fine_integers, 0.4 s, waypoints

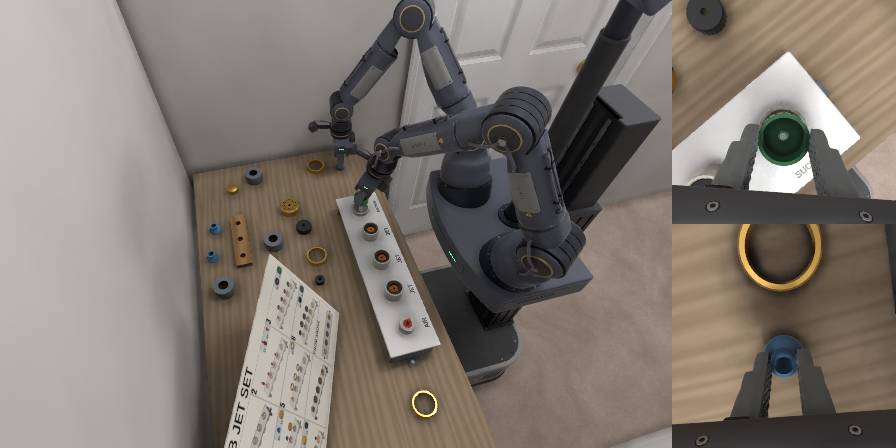R 378 -392 852, 0 0 -100, -21 -98 0, 20. L 380 -151 948, 22 -21 -95, -71 -71 0, 40. Base. Camera 648 570 1812, -16 -59 -79, -97 25 0
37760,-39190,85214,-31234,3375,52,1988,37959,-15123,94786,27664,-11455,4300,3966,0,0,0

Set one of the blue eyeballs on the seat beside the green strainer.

37739,-39224,85215,-31242,3387,17,43,37975,-15121,91970,27672,-11459,4280,2972,-19,0,0
